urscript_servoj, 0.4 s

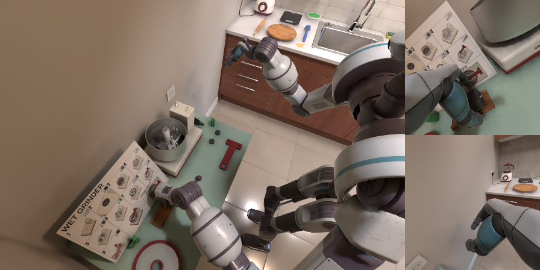R joints 15 31 13 137 2 -102 91, 559 -465 370, 64 10 -77, 17 -99 1, 17, tips 21 32 153, 23 84 155, 8 55 93. L joints 20 37 -25 111 17 -68 28, 608 247 53, 1 6 -100, -100 9 0, 51, tips 21 -9 153, 21 -108 155, 8 -54 93. Torso joints 550. Base. Camera 384 512 1030, 16 -56 -81, -94 -34 4
servoj([0.2641, 0.5489, 0.2218, 2.3846, 0.0274, -1.7763, 1.5896]) # right
rq_move(218) # right
set_thumb([0.021, 0.032, 0.153]) # right
set_index([0.023, 0.084, 0.155]) # right
set_middle([0.008, 0.055, 0.093]) # right
servoj([0.3452, 0.6411, -0.4446, 1.9295, 0.3012, -1.1888, 0.4966]) # left
rq_move(145) # left
set_thumb([0.021, -0.009, 0.153]) # left
set_index([0.021, -0.108, 0.155]) # left
set_middle([0.008, -0.054, 0.093]) # left
set_torso([0.550])
set_base([0.000, 0.000, 0.0000])

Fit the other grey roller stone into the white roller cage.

servoj([0.2650, 0.5491, 0.2223, 2.3853, 0.0280, -1.7768, 1.5895]) # right
set_index([0.022, 0.085, 0.155]) # right
set_middle([0.008, 0.055, 0.092]) # right
servoj([0.3432, 0.6411, -0.4536, 1.9210, 0.2917, -1.1732, 0.5036]) # left
rq_move(144) # left
set_middle([0.008, -0.054, 0.092]) # left
set_base([0.000, 0.000, -0.0002])
